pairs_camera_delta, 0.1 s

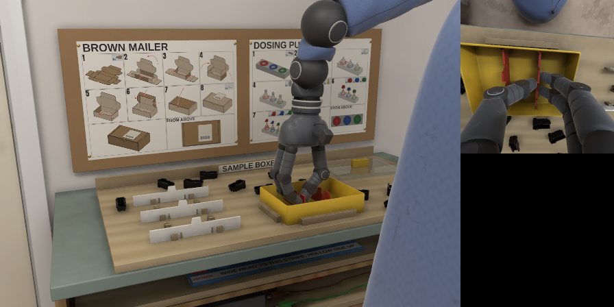R 149 89 911, -4 98 22, -93 5 -36, 2, tips 0 -12 176, 15 13 178, -15 12 177. Base. Camera 364, -1 -97 -25

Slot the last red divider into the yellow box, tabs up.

position x=+0 y=-16 z=-4 rotation rx=-0.1 ry=-1.5 rz=-0.3 grip=+17 thumb thumb_x=+0 thumb_y=-11 thumb_z=+0 index index_x=+0 index_y=+9 index_z=+0 middle middle_x=+0 middle_y=+9 middle_z=+0 | base forward=+0 left=+0 turn_left=+0.0
